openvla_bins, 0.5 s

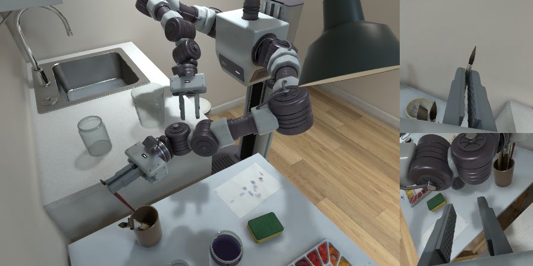R -29 -43 732, 6 97 -25, -99 9 8, 34. L -215 131 552, -70 51 -50, -71 -48 52, 7. Camera 1522, -1 -74 -67

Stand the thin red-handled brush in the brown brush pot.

128 128 128 128 128 128 82 136 160 167 130 126 131 0
